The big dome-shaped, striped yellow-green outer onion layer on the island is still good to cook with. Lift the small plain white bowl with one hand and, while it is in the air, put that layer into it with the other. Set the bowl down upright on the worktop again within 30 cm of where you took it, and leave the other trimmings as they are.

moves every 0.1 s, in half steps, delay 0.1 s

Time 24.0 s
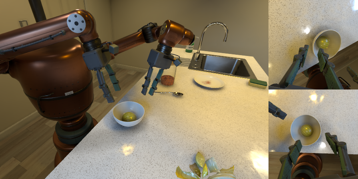C532 R480578369530595494481500402077e379537350 L518588388470594483417465455032e528541484

hold
hold
hold
hold
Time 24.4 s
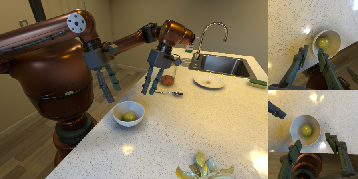C532 R480578369530595494481500402077e379537350 L519587388470594483417465455032e528541484

hold
hold
hold
hold
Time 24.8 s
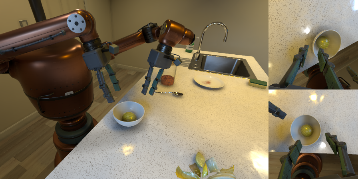C532 R480578369530595494481500402077e379537350 L519587388470594483417465455032e528541484

done
